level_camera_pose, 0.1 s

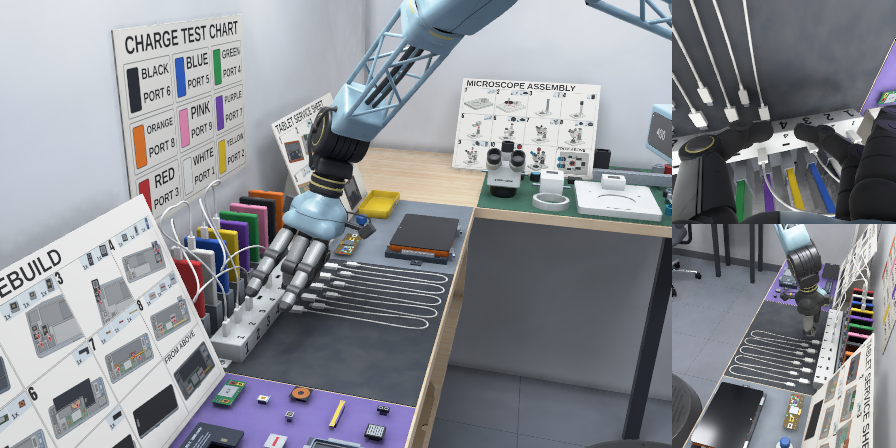R -61 513 1021, -26 96 -15, -34 -23 -91, 25, tips 0 -25 158, 30 122 159, 0 23 160, -30 125 157. Base. Camera 574, 0 36 93, 100 -1 0
R485628505474596485466477409025t500500500i500500500m500500500r500500500 B500500500

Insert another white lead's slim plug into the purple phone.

R484631508483598493475489404025t500501499i500503497r500501500
